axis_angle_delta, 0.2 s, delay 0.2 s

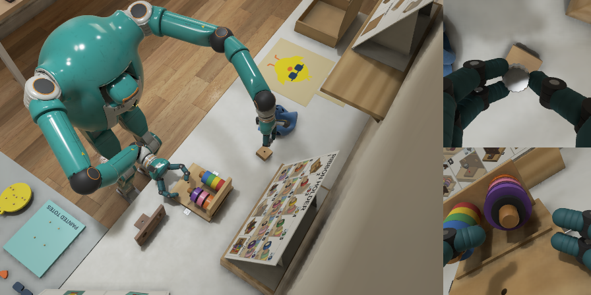R 525 -120 69, 100 -2 -8, -5 -89 -45, 54, tips 0 -35 133, 12 37 137, -12 37 137. L 679 233 111, 19 8 -98, 33 -94 -1, 15, tips 0 18 145, 12 -16 145, -12 -14 145. Base. Camera 959 -486 1298, -30 42 -86, 80 61 2

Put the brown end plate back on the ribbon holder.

right position: -1.4 -1.6 3.1; rotation: 0.44 0.76 -0.47 24.2; gripper: 8.9; thumb: 0.0 -1.7 1.2; index: 0.0 1.6 1.0; middle: 0.0 1.6 1.0
left position: 0.0 0.0 0.1; gripper: 0.1; thumb: 0.0 -1.3 -0.6; index: 0.0 1.2 -0.5; middle: 0.0 0.8 -0.3
base: 0.0 0.0 0.0
